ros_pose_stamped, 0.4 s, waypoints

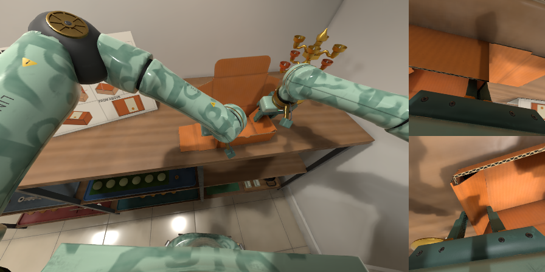R 580 -218 44, 28 10 -95, -18 98 5, 44. L 526 -23 31, 57 10 -82, -17 98 0, 3. Base. Head 2 54. Camera 192 3 445, 59 2 -81, 3 -100 0
right_pose: {position: {x: 0.5800, y: -0.2176, z: 0.0436}, orientation: {x: -0.085, y: 0.985, z: 0.038, w: 0.147}}
right_gripper: {position: 0.0440}
left_pose: {position: {x: 0.5262, y: -0.0227, z: 0.0310}, orientation: {x: -0.084, y: 0.949, z: 0.024, w: 0.302}}
left_gripper: {position: 0.0027}
base: {forward: 0.0000, left: 0.0000, turn_left: 0.000}
head: {pan: 0.035, tilt: 0.942}

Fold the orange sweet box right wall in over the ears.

right_pose: {position: {x: 0.5836, y: -0.2311, z: 0.0329}, orientation: {x: -0.076, y: 0.946, z: 0.026, w: 0.313}}
right_gripper: {position: 0.0138}
left_pose: {position: {x: 0.5263, y: -0.0232, z: 0.0304}, orientation: {x: -0.081, y: 0.950, z: 0.022, w: 0.301}}
left_gripper: {position: 0.0002}
base: {forward: -0.0001, left: 0.0000, turn_left: 0.000}
head: {pan: 0.033, tilt: 0.942}
